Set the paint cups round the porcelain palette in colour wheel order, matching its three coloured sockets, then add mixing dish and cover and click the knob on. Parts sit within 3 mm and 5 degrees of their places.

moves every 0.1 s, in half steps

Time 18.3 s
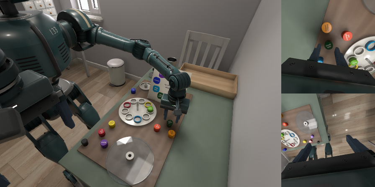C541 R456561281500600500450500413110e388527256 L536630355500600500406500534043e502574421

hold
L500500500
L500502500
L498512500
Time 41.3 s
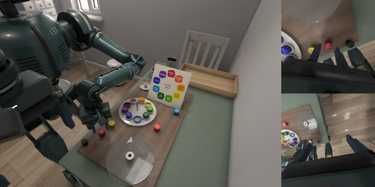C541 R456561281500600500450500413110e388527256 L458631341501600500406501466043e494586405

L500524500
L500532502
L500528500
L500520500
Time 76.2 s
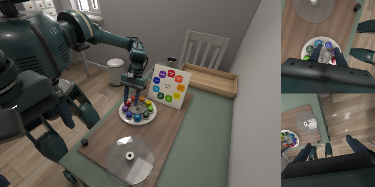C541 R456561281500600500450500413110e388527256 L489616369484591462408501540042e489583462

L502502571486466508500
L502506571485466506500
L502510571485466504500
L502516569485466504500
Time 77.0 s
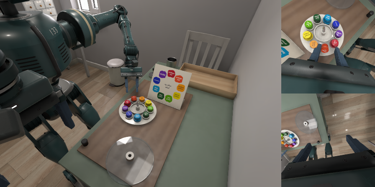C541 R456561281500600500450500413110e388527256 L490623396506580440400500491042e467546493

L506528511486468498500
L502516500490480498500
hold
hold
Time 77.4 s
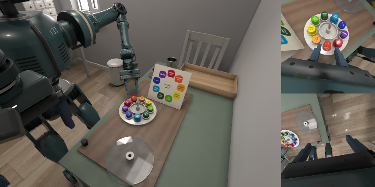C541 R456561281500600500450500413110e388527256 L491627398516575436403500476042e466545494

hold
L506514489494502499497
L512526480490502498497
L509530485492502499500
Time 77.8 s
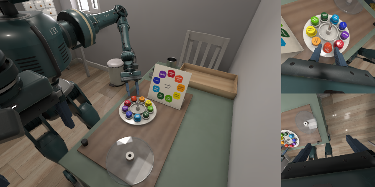C541 R456561281500600500450500413110e388527256 L492629395516573434403500476039e468549493

L503524494
L500516500
L500510500
hold
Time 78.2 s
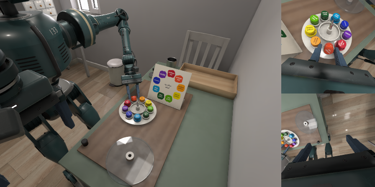C541 R456561281500600500450500413110e388527256 L493633395516572432403501477039e468552493

hold
L500506502502498502485
hold
hold
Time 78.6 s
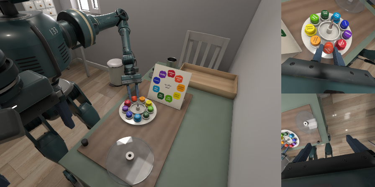C541 R456561281500600500450500413110e388527256 L493633395516572432403500477030e468552493

hold
hold
L500504500502500500494
hold
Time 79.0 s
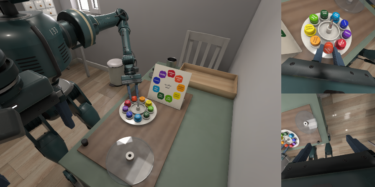C541 R456561281500600500450500413110e388527256 L493633395516572432403500477029e468552493

hold
L502496500
L502484500
L502478498508498501500
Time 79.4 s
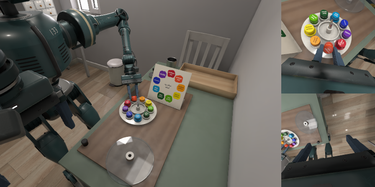C541 R456561281500600500450500413110e388527256 L493632395516572433403500477028e468552493

L500484498520498503500
L500494498529500507500
L500496498533500508500
L498496498535500508500
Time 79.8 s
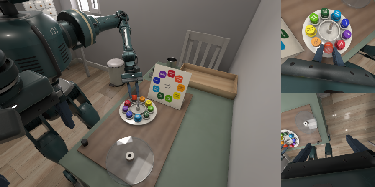C541 R456561281500600500450500413110e388527256 L493630394513584447403500477028e470556492

L500496498535500508500
L500496498535500508500
L502496498535500508500e538562454
L500498500535500508500
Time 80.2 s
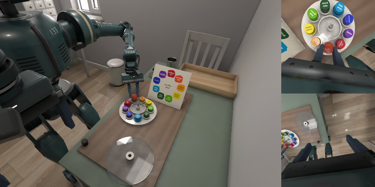C541 R456561281500600500450500413110e388527256 L493629394507595469403500476028e476570484

L500498500535500508500
L500500500535500508500
L502500500535500506500
L502500500535500506500
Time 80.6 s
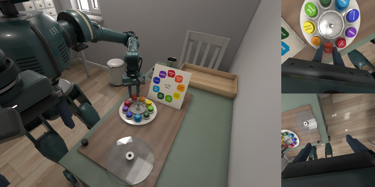C541 R456561281500600500450500413110e388527256 L493628393501600494403500476028e485580471

L500500500535500508500
L500500500527500507500e527508448
hold
hold
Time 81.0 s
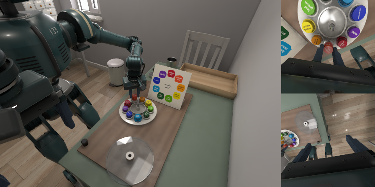C541 R456561281500600500450500413110e388527256 L493628393497599512403500476028e490582461

hold
hold
L497504504
L493508505
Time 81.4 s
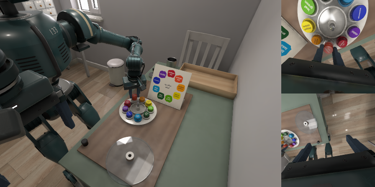C541 R456561281500600500450500413110e388527256 L492628394497599512403500476028e490582461

L495512505
L498512502
L500512500
L500514500
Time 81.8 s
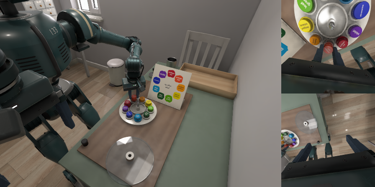C541 R456561281500600500450500413110e388527256 L492631394497599512403500476028e489583462

L500516500
L500514500
L500508500
L500504500502500500510
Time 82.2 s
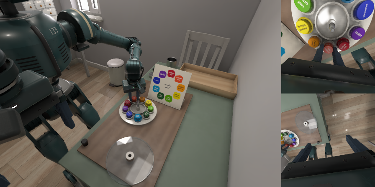C541 R456561281500600500450500413110e388527256 L492634394497599512403500476028e488584462

L500500500502500500507
L500498500500500500500
L500494500
L500492500
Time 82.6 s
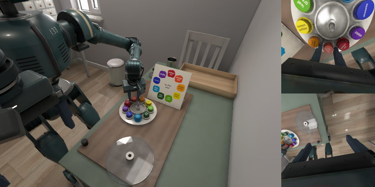C541 R456561281500600500450500413110e388527256 L492633394497599513403500476035e489584462

L500478500
L500462498500502500510
L500450488498506500500e520472489
L500448474498510500500e530460477
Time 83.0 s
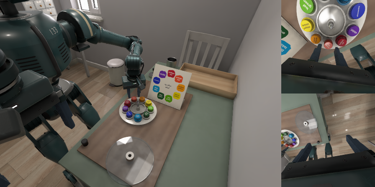C541 R456561281500600500450500413110e388527256 L492626393498599512402500478045e491581461

L499454445498512500500e541458450
L500462419496512499500e545460425
L498476402496512499500e542470410
L499488398496512499500e529490403
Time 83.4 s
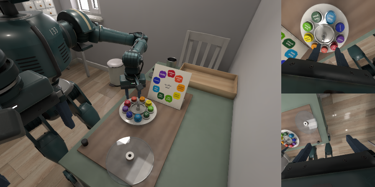C541 R456561281500600500450500413110e388527256 L492618378499600510401501487045e499573447

L499498398496512499500e519500402
L499504398496512499500e514488405
L499508396496512501500e508486406
L499510396494512499500e499494409
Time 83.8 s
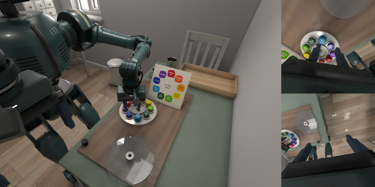C541 R456561281500600500450500413110e388527256 L492618356500600508400500495045e503571426

L497516398494512499500
L497518398494512499500
L499522398496512499500
L499524400496514499500
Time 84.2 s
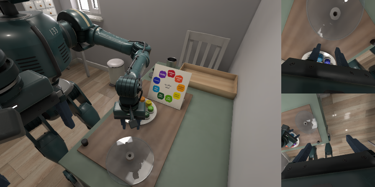C541 R456561281500600500450500413110e388527256 L491622335500600505400500504045e500572406

L500526405494514501500
L499528413494512501500
L499530433494512499500
L500526453496512499500
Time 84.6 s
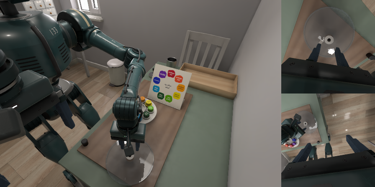C541 R456561281500600500450500413110e388527256 L491628317500600502401500514045e493573391

L502516478
L501506492498502500500
hold
hold
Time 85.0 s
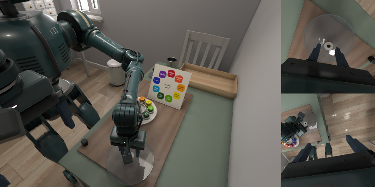C541 R456561281500600500450500413110e388527256 L491630314500600501401500517045e491574388

L498514500
L496526497
L496532497
L498530498
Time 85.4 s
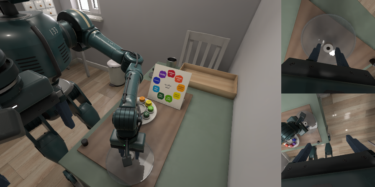C541 R456561281500600500450500413110e388527256 L491634314500600500401500516045e490576388

L500522500
L500514500
hold
hold
